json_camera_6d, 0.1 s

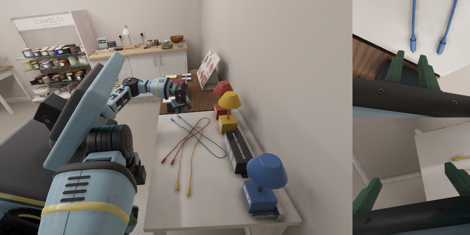R -112 220 458, 9 81 57, -1 -58 82, 110. L 22 -41 1148, -4 58 81, -93 29 -25, 26. Base. Camera 1484, -9 -81 -57
{"right": {"position": [-0.112, 0.220, 0.458], "rotation": [-0.996, 0.084, 0.044, -0.012, -0.575, 0.818], "gripper": 0.110}, "left": {"position": [0.022, -0.041, 1.148], "rotation": [0.377, 0.764, -0.524, -0.925, 0.285, -0.250], "gripper": 0.026}, "base": [0.000, 0.000, 0.000]}

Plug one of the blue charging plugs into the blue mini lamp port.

{"right": {"position": [-0.112, 0.220, 0.458], "rotation": [-0.996, 0.084, 0.044, -0.012, -0.575, 0.818], "gripper": 0.110}, "left": {"position": [0.022, -0.037, 1.152], "rotation": [0.414, 0.752, -0.513, -0.908, 0.307, -0.283], "gripper": 0.026}, "base": [0.000, 0.000, 0.000]}
